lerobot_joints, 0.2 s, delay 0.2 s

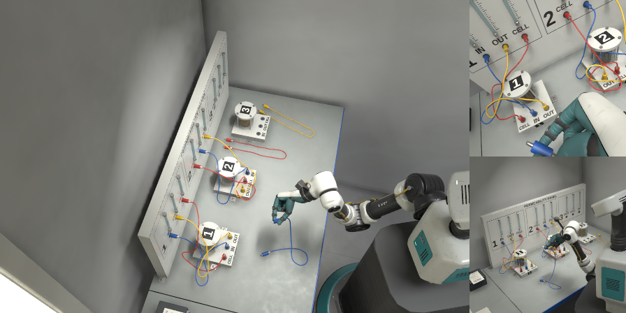R joints 26 9 134 10 -110 89, 499 -229 267, 50 61 -62, 52 -78 -35, 4, tips 17 32 125, 16 56 125, 7 45 62, -10 43 55, -22 42 51. Torso joints 312. Base. Camera 734 416 1762, -7 -53 -85, -99 15 -1
{"j1.pos": 25.5, "j2.pos": 9.2, "j3.pos": 133.6, "j4.pos": 10.0, "j5.pos": -109.7, "j6.pos": 88.5, "grip.pos": 4, "thumb_x.pos": 16.7, "thumb_y.pos": 31.8, "thumb_z.pos": 124.6, "index_x.pos": 16.0, "index_y.pos": 56.1, "index_z.pos": 125.4, "middle_x.pos": 6.7, "middle_y.pos": 45.2, "middle_z.pos": 62.2, "ring_x.pos": -10.3, "ring_y.pos": 42.9, "ring_z.pos": 55.5, "little_x.pos": -21.9, "little_y.pos": 41.7, "little_z.pos": 50.8, "t1.pos": 311.7, "forward.pos": 0.0, "left.pos": 0.0, "turn_left.pos": 0.0}

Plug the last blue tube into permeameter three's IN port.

{"j1.pos": 25.6, "j2.pos": 9.2, "j3.pos": 133.6, "j4.pos": 9.9, "j5.pos": -109.7, "j6.pos": 88.4, "grip.pos": 0, "thumb_x.pos": 18.5, "thumb_y.pos": 45.3, "thumb_z.pos": 120.5, "index_x.pos": 18.4, "index_y.pos": 42.6, "index_z.pos": 120.4, "middle_x.pos": 6.6, "middle_y.pos": 45.0, "middle_z.pos": 62.9, "ring_x.pos": -10.7, "ring_y.pos": 43.1, "ring_z.pos": 55.7, "little_x.pos": -21.4, "little_y.pos": 41.5, "little_z.pos": 51.1, "t1.pos": 311.7, "forward.pos": 16.6, "left.pos": -8.7, "turn_left.pos": -11.7}
